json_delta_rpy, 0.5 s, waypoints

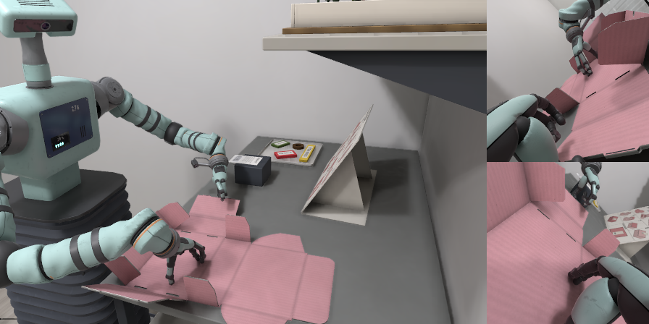R 504 -173 13, 2 2 -100, 34 94 2, 81, tips 13 -6 102, 17 90 104, 4 89 105. L 495 126 40, 17 -30 -94, -46 82 -34, 29, tips 12 -10 91, 13 -67 91, 5 -36 63. Base. Camera 842 -782 578, -26 88 -39, 96 27 -3

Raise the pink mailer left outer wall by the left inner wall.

{"right": {"position": {"x": -1.1, "y": -0.2, "z": -12.6}, "rotation": {"roll": -1.3, "pitch": 1.2, "yaw": 0.0}, "thumb": {"thumb_x": 3.9, "thumb_y": -0.1, "thumb_z": 0.1}, "index": {"index_x": -0.1, "index_y": 0.0, "index_z": 0.1}, "middle": {"middle_x": 0.0, "middle_y": 8.0, "middle_z": 0.0}}, "left": {"position": {"x": -0.3, "y": -21.2, "z": 41.6}, "rotation": {"roll": -4.8, "pitch": -2.3, "yaw": 0.3}, "grip": 0.33, "thumb": {"thumb_x": 3.2, "thumb_y": -2.2, "thumb_z": -1.0}, "index": {"index_x": -0.2, "index_y": 0.7, "index_z": 0.2}, "middle": {"middle_x": 0.0, "middle_y": 0.1, "middle_z": 0.0}}, "base": {"forward": -0.1, "left": 0.1, "turn_left": 0.0}}
